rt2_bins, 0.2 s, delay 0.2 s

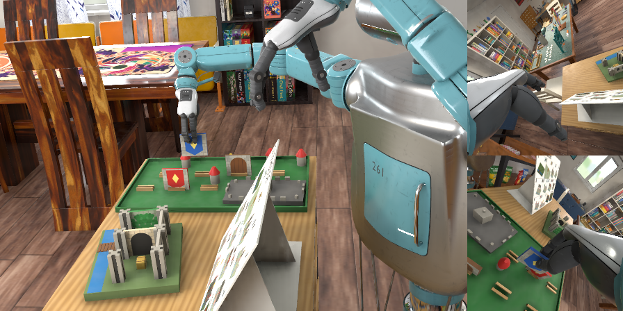R 346 -596 153, 1 1 -100, 54 84 2, 2, tips 14 36 125, 21 52 126, 4 54 125. L 433 98 475, 0 0 -100, -100 0 0, 96, tips 15 12 123, 21 -106 124, 4 -106 125. Base. Camera 859 812 734, -38 -84 -40, -89 44 -8

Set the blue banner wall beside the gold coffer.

0 156 164 132 131 127 133 255 128 128 128 128 128 128 128 128 128 128 128 128 128 128 128 0 128 128 128 128 128 128 128 128 128 128 128 128
